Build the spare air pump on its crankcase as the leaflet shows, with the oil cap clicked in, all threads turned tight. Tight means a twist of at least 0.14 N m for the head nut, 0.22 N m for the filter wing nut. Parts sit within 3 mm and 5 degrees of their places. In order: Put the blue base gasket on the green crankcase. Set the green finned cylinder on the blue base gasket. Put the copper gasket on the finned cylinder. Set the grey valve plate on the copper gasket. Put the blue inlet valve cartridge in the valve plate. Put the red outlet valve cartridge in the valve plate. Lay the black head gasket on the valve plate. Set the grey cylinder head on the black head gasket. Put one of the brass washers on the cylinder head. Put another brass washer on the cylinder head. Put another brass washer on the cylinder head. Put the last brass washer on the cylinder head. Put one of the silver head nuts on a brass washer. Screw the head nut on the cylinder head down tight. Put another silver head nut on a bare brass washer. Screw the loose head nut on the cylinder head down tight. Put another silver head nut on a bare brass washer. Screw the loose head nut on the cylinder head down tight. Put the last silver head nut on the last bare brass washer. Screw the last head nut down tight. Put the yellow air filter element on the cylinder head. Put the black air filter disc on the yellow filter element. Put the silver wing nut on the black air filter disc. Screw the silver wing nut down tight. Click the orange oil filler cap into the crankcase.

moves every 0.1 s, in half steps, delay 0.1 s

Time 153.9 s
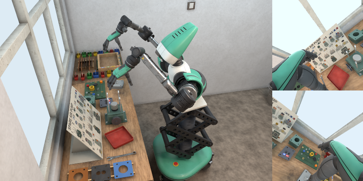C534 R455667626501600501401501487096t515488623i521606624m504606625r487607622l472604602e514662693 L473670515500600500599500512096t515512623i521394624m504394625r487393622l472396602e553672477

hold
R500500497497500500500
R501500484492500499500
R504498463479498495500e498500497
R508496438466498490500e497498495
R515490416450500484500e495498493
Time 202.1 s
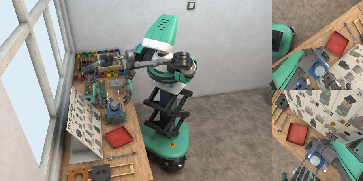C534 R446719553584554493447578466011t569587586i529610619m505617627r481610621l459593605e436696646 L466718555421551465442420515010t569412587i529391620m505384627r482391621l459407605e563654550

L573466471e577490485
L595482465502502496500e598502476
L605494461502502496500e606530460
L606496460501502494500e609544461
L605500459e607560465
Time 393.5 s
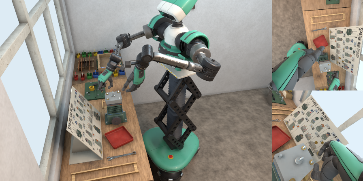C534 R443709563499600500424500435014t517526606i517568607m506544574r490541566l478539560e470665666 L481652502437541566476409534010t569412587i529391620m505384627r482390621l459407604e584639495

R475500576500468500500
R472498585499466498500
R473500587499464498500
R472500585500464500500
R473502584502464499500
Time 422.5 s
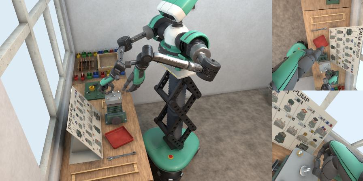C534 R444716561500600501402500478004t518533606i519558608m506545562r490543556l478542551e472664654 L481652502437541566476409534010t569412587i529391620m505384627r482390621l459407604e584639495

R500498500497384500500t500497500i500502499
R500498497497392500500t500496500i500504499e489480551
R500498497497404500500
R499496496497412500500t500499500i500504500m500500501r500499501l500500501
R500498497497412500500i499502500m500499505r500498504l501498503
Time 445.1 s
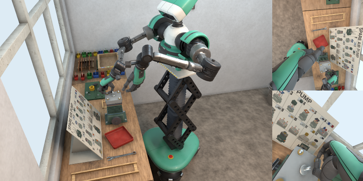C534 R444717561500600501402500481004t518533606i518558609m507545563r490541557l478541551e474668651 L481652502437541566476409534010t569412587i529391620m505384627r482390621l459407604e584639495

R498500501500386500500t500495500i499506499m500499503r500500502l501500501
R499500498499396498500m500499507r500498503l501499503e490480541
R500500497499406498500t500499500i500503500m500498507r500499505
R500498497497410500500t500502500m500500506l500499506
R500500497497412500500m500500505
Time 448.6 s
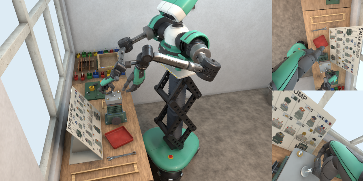C534 R444717561500600500400500502001t518534606i518557608m507544564r490541557l479541552e475667646 L481652502437541566476409534010t569412587i529391620m505384627r482390621l459407604e584639495

Rt500508496i502490494m500501499r500502499
Rt500509495i502489493
R500498503500498500500t500506497i501492495r500501500
R498498501500494500500t500501499i501498499m500499500r500499500
R498498501500478500500t500499500i500501500
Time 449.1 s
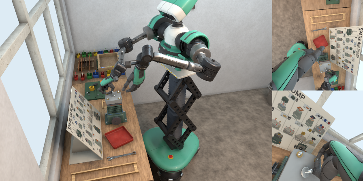C534 R444717561500600501400500504002t518534606i518557609m507545562r490543556l478541551e475667646 L481652502437541566476409534010t569412587i529391620m505384627r482390621l459407604e584639495

R496498501500438500500t500498500i500502500r500499500e480490555
R496500501500400500500t500497500i500502500
R497500500499384498500t500497500i500503500
R500502500499384498500t499495501i499506500m500500503r500499502l500499501e485488569
R500500497497394500500t499496500i499505499m500499506r500499504l500499503e488476545
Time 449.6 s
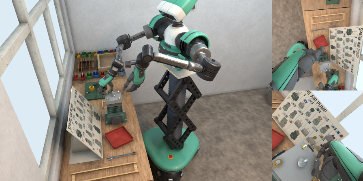C534 R443717561500600502423501437007t518530606i518560609m507544562r490542556l478541551e471665662 L481652502437541566476409534010t569412587i529391620m505384627r482390621l459407604e584639495

R500498497497404500500t499499500m500498507l501497504
R502496496497408500500t500502499m500499507r500499506l501499506
R503498498497410500500m499501506l500500504
R502498499497412500500t500502500r500500504l500500502
R500500500499408498500i500499500r500500502l500500502
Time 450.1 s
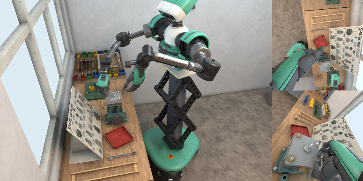C534 R443717560499600501498501400010t518529606i517565608m506543573r490540564l478539557e470664661 L481652502437541565476409534010t569412587i529391620m505384627r482390621l459407604e584639495

R503500498499402498500i500499500r500500502
R505500497497424500500m500500501e514486422
R503498498497464500500l500500501
R498498501
hold
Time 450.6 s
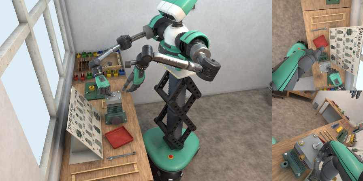C534 R444717560500600499554499416009t518530607i517564608m506543574r490540566l478539559e473662648 L481652502437541566476409534010t569412587i529391620m505384627r482390621l459407604e584639495

hold
Rt500505500i501495500
hold
R500500500501504502500i501495500
R500500500500510500500t500497500i500494500
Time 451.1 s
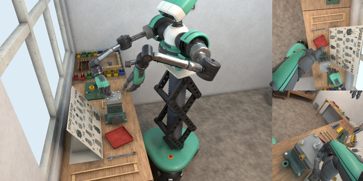C534 R443717560500600499554500416004t518533607i518561608m506543574r490540566l478539559e473662648 L481652502437541565476409534010t569412587i529391620m505384627r482390621l459407604e584639495

R500500500500522500500i500495500
R498498501500538500500t500499499i500499499
R497500502500558500500t501505498i501496497m500500498r500501499l501500499
R497500502500574500500t501510496i502493495m500500497r500500497l501500497
R498498504500584500500t501511495i502490494m500500497e486478556
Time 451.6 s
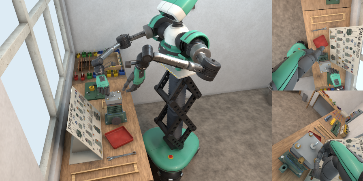C534 R443717560500600500521500402003t518532606i519558608m506543573r490540565l479539559e470663660 L481652502437541566476409534010t569412587i529391620m505384627r482390621l459407604e584639495

R500498503500586500500t501509496m500500497r500500497e491484540
R501498502500584500500t501510496i502489494m500500497r500500497l501501498e502516520
R501498502500588500500i502489494m500500497r500500497l501501498
R498498501498594501500m500500497r500500497l500501498
R500498500498598501500m500500497r500500497l500500498
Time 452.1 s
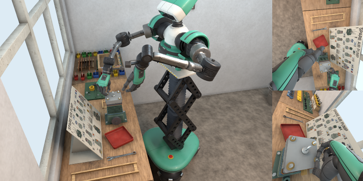C534 R443717561500600501453501412001t517534606i522557608m506544569r490540561l479540555e470664665 L481652502437541566476409534010t569412587i529391620m505384627r482390621l459407604e584639495

R500498500500602500500
R500498500500602500500t502510495m500500497r500501498l500501498
R500498500502600499500e518502421
R500498500502576499500
R500498500503546500500m500501498r499501499l500501499
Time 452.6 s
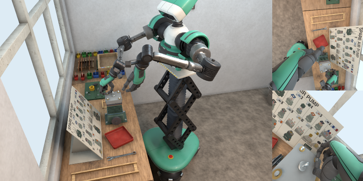C534 R444717561500600500402500482001t517534606i522556608m506544564r491541558l479541552e473667652 L481652502437541565476409535010t569412587i529391620m505384627r482390621l459407604e584639495

R500498500503522500500
hold
Rt503510494r500501499l500500499
hold
Rt503509496
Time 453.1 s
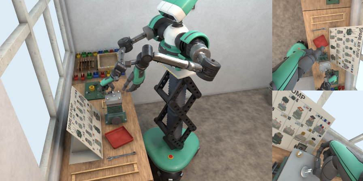C534 R444717561499600500400499503001t517534606i522556608m506545563r490542556l478542551e475667646 L481652502437541565476409534010t569412587i529391620m505384627r482390621l459407604e584639495

R499498498502498499500t501504498i499496498
R500498500499492498500t499500500i500501500r500499501l500500501
R499498498499456498500t499499500e485490537
R497500500502414499500t500498500i501501499
R497500500502390499500t500497500i500502499
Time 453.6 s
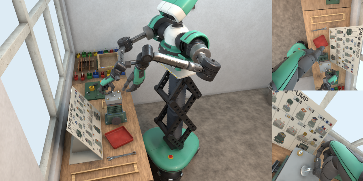C534 R444717561500600500401500490003t516533607i521558609m506545563r490541557l478542551e473666650 L481652502437541566476409534010t569412587i529391620m505384627r482390621l459407604e584639495

R498500501502384499500t500495500i500505500m500500501e484488575
R498500501500392500500t500495500i498506500m500499505r500499504l500500502e487480555
R499500498497404500500t501497500m500499506l501498505
R500500497499410498500t501501500i498502500m500500506r500501505l501499503
R499498498499412498500i498500500m500500506r500500505l501497504
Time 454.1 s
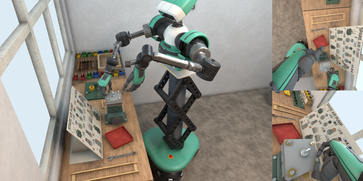C534 R444717561499600501452500412011t517527607i520564608m506544567r490540560l478541554e470662665 L481652502437541565476409534010t569412587i529391620m505384627r482390621l459407604e584639495

R499498498499414498500t500502500i498500500m500500505r500500504l501498503
R502500499499412498500m500500504r500499503
R503500498499404498500l500500502
R503500498497408500500
R505500497497444500500
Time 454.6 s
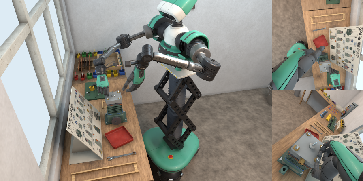C534 R443717560500600500540500408009t517530607i518564608m506544574r490540566l479538559e473664651 L481652502437541565476409535010t569412587i529391620m505384627r482390621l459407604e584639495

R502498499500480500500
R500498503
hold
hold
Ri500499500
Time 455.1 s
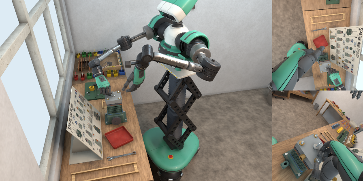C534 R444717560500600500554500416009t517530607i518564608m506544574r490540566l479539559e473664647 L481652502437541565476409534010t569412587i529391620m505384627r482390621l459407604e584639495

Rt500505500i500495500
R500500500500502500500
R500500500500508500500i500494500
R500498500500514500500t500498500i501494500e494496519
R500498500500528500500t500497499i501494499
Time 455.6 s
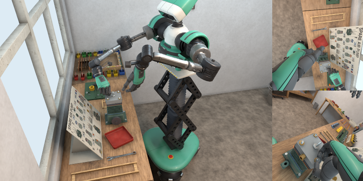C534 R444717560500600500552500415004t517533607i518560608m506544574r490540566l479539559e473664648 L481652502437541566476409534010t569412587i529391620m505384627r482390621l459407604e584639495

R498500501501544502500t501500498i501498498
R498500504501566502500t501506497i501496496m500500498r500501498l500501499
R496498505500584500500t501510496i501493495m500500497r500500497l501500497
R498498504498588501500t501510496i502490494m500500497l501501497
R498498501498586501500t501509496i502489494m500500497r500500497e500504534
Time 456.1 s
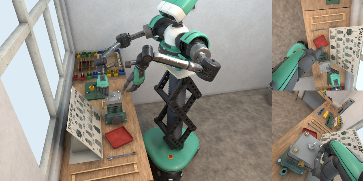C534 R444718560500600501498501400002t518534605i518557608m506544572r490540563l479539557e470662664 L481652502437541566476409534010t569412587i529391620m505384627r482390621l459407604e584639495

R498498501499586498500t501509496i502488494m500500497r500500497l501500498e506524513
R498498501499592498500m500500497l500500498
R497498502500596500500m500500497r500500497l500500498
R498498504498598501500
R500498503500600500500m500500497r500501497l500501498
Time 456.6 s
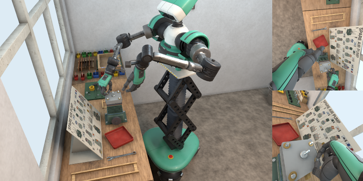C534 R444717561500600501425501434001t518534606i519557608m506544567r490540560l479540554e471667661 L481652502437541566476409534010t569412587i529391620m505384627r482390621l459407604e584639495

R500498503500602500500e518506424
R500498503501590502500t500509495m500500497l500501498e517494427
R500498503501560502500m500501498r499501499
R500498503500532500500
hold
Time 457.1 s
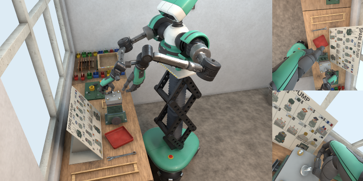C534 R444717561500600500400500501002t518534606i519557609m506544563r490541557l479541552e475668646 L481652502437541566476409534010t569412587i529391620m505384627r482390621l459407604e584639495

Rt500508496i501490494r500501499l500501499
Rt501509495i502489493
Rt500509495r500501499
Rt500509496i502490494
R498500501500496500500t500504498i498495497
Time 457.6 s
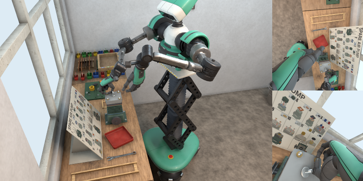C534 R444717561500600500400500504001t518534606i523556609m506545563r490542556l478542551e475668646 L481652502437541566476409534010t569412587i529391620m505384627r482390621l459407604e584639495

R498500501500492500500t501500500i496501500
R497500502500460500500t501499500i498502500
R497500502500416500500t500498500i499502500e475490573
R498500501500390500500t500497500i500502499
R498500501500382500500t499496500i499504500
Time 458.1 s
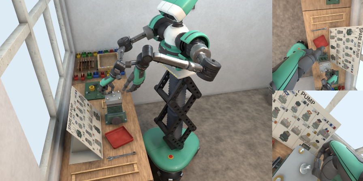C534 R444717561500600501403500474004t518532607i519558609m506545563r490542556l478542551e473667653 L481652502437541566476409534010t569412587i529391620m505384627r482390621l459407604e584639495

R500500497499388498500t499495500i499506499m500499505r500498504l500500503e487482558
R502498496497398500500t499498500m500498507r500499503l500499503
R502498496497406500500t500501500m500498508r500498507l501498506e495484513
R500496497497410500500m500500506l500499503
R500496497497412500500i500499500m500501504r500500503
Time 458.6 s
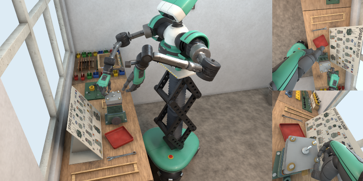C534 R443718561500600502466502406011t517528607i518565608m506543570r490541560l478541554e470663665 L481652502437541566476409534010t569412587i529391620m505384627r482390621l459407604e584639495

R502500499497410500500i500499500r500500502l500500502
R503500498499404498500r500500502
R503500498499408498500m500500501
R505498497497444500500r500500502l500500501e510486442
R502498499497480500500
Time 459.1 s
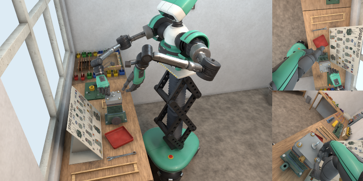C534 R444717560500600500551500414009t518530607i518564608m506544574r490540565l478540558e473663648 L481652502437541565476409534010t569412587i529391620m505384627r482390621l459407604e584639495

hold
Rl501499501
hold
Rt500501500
Rt500505500i501495500
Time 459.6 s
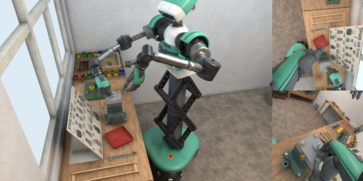C534 R444717560500600499554499416009t518530607i518564608m506543574r490540566l479539559e473663648 L481652502437541565476409535010t569412587i529391620m505384627r482390621l459407604e584639495

R500500500501502502500
R498500501501506502500i500495500
R500500500500510500500t500498500i500495500
R500500500500522500500i500497500
R500500500500538500500t501502498i501497498m500500499r500500499
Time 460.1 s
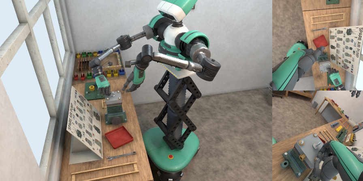C534 R444717560500600500549500413004t517532607i518558608m506543574r490540566l479539559e472663651 L481652502437541566476409534010t569412587i529391620m505384627r482390621l459407604e584639495

R498500501500556500500t501508496i502494496m500500497r500500497l500500497
R497498502500574500500i501494496l501500497
R498498504500584500500t500504498i500496497m500500497r500500497e486478556
R498498501500586500500i500495497m500500497r500500497l501501498e493488539
R498498501500584500500t500505498i501494497m500500497l500500498e503518522
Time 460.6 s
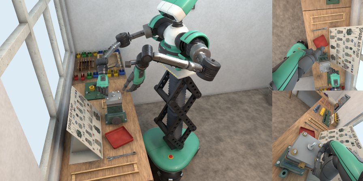C534 R444718561499600501490501400002t518534606i518558608m506544571r490540563l479539556e469662664 L481652502437541566476409534010t569412587i529391620m505384627r482390621l459407604e584639495

R497496502498588501500i501493496m500500497r500500497l500500498
R497496502498594501500t501507496i502491495m500500497r500500497l500500498
R495496503500600500500m500500497l500501498
R496496505500602500500t500508496i502489494m500500497r500501497l500501498
R499496506500602500500t500510496m500500497l500501498
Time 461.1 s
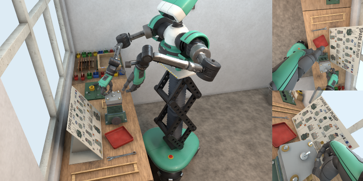C534 R444718561500600501419501441001t519534606i519557607m506544566r490540559l479540553e472667659 L481652502437541566476409534010t569412587i529391620m505384627r482390621l459407604e584639495

R501496504500598500500m500501498e519502426
R502496506500574500500i502489494m500501498r499501499l500501499
R500496507501544502500
R500498507500522500500
Rt500510495i502489493r500502499
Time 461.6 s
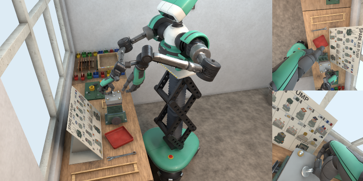C534 R444718560499600500400499502001t518535606i518556608m506545563r490541557l478541551e475667646 L481653502437541566476409534010t569412587i529391620m505384627r482390621l459407604e584639495

hold
hold
R502498506502494499500t500506497i501493496
R502498506502484499500t500501499i500499499r500499500
R499498506500446500500t500499500i500501500e480488548
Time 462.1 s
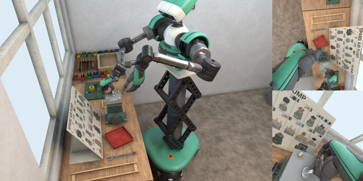C534 R444718560500600500400500500001t519534606i518556608m506545563r490543556l478542551e475667647 L481652502437541566476409534010t569412587i529391620m505384627r482390621l459407604e584639495

R498500504500406500500t500498500i500502500
R498500504500386500500t499498500i500502500
R498500504500384500500t499497500i500502500
R499500498499392498500t498494500i499507499m500499503r500499502l500499502e488478552
R500500497499404498500t499496500i499507499m500499507r500499503l500499503
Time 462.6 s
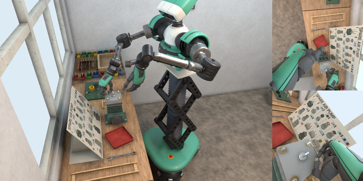C534 R443718561499600501433501425006t518531606i518560609m506545563r490542556l478542551e471665662 L481652503437541566476409535010t569412587i529391620m505384627r482390621l459407604e584639495

R502498496497410500500t499499500m500499509r500499507l501497504
R502498496497412500500i500501500r500499506l501499505
R500498497496412498500i500499500m500500505
R502500499498408497500t500501500r500500502l500500503
R502500499499404498500r500500502
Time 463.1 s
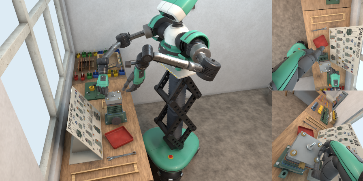C534 R443718561500600501518501402010t517529607i517565608m506543573r490540564l479539558e471664659 L481652502437541565476409535010t569412587i529391620m505384627r482390621l459407604e584639495

R502500496497414500500r500500502l500500502
R503498498497452500500
R502498499
hold
hold
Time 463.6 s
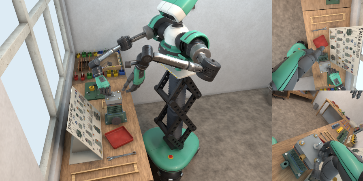C534 R444717560500600500554500416010t517529607i517565608m506543574r490540566l478539560e474664647 L481652502437541566476409534010t569412587i529391620m505384627r482390621l459407604e584639495

hold
Rt500501500i500498500
R500498500500502500500t500504500i501495500
R500498500500506500500
R500498500500512500500t500504500i501495500
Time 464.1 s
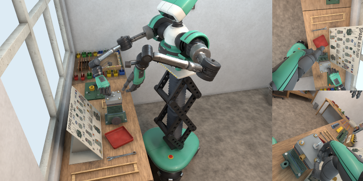C534 R444717560500600500552500415005t518532607i518561608m506543574r490540566l478539560e473664648 L481652502437541566476409534010t569412587i529391620m505384627r482390621l459407604e584639495

R500500503500528500500t500498500i500495500e489498537
R498500501501546502500i500495500
R498500501501566502500t500499499i500500499
R498500504500582500500t501504498i501497498m500500499r500500499l501500499
R498498504500588500500t501509496i501493496m500500497r500500497l501500497
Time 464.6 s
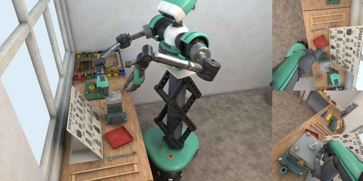C534 R443718560499600501515501401005t517531606i518558608m506543574r490540566l478539560e471664658 L481652502437541566476409534010t569412587i529391620m505384627r482390621l459407604e584639495

R500498503500586500500t501510495i502490494e500508532
R500498503498586501500m500500497r500500497e507530514
R500498503497592500500t501510496i503489494m500500497r500500497l500500498
R501498502499596498500i502488493m500500497l501500498
R503498500500600500500t500509496m500500497r500500497l501501498
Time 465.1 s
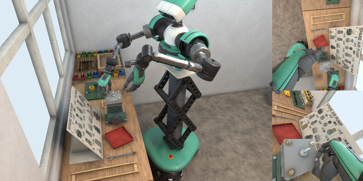C534 R443717561500600500432500427002t518534606i521558609m507543569r490540561l479539555e471667664 L481652502437541566476409534010t569412587i529391620m505384627r482390621l459407604e584639495

R503500500502602499500m500500497r500500497l500501498
R503500500502602499500e517504423
R503500500502590499500m500500497r500501498l500500498
R503500500503560500500e514494444
R501500502503532500500m500501498r500501498l500501498
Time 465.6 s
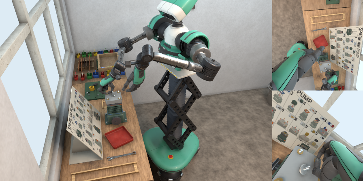C534 R444717561500600500400500498002t518534606i518558608m507543564r490541558l479540553e475668648 L481652502437541565476409534010t569412587i529391620m505384627r482390621l459407604e584639495

R500500500502514499500
hold
Rm500501499r499502499
hold
R500500500502498499500t500506497i501493496r500501500
R500500500502494499500t500501500i500499500m500499501r501499500
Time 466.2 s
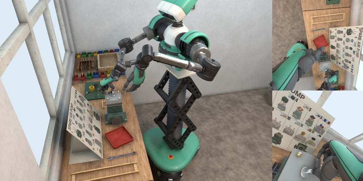C534 R444717561500600500400500504002t518534606i518558608m507545563r490542556l478541551e475668646 L481652502437541565476409534010t569412587i529391620m505384627r482390621l459407604e584639495

R500500500500476500500t500499500i500501500
R499500498500434500500t500498500i500502500r500499500
R497500500500400500500t500497500i500502499e476488580
R498500501500386500500t500497500i500503500
R498500501500388500500t500495501i499505500m500500503r500499502l500499502
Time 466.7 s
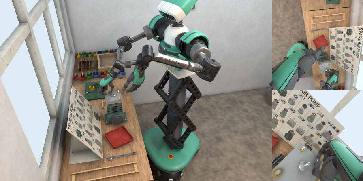C534 R444717561500600501408500461005t518532606i518560608m507544564r491541556l478541551e472667656 L481652502437541566476409534010t569412587i529391620m505384627r482390621l459407604e584639495

R499498498497396500500t499496500m500500506r500499506l500499503e488478542
R500498497497406500500t500499500m500499507l501497504
R500498497499410498500t500502500m500500506l501499505
R500500497499412498500t500502500i500500499m500500504r500500502
R500498497499412498500m500500503r500500502l500500503
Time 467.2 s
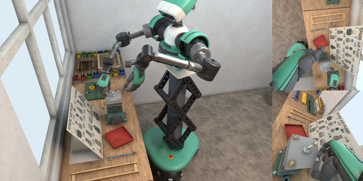C534 R444718560499600501484501401010t518529607i517565608m507543572r491540562l479539556e470664663 L481652502437541565476409534010t569412587i529391620m505384627r482390621l459407604e584639495

R500500500499408498500
R502500499499402498500r499500502l500500502
R506500498497428500500e514486429
R505498497498468501500r500500502
hold
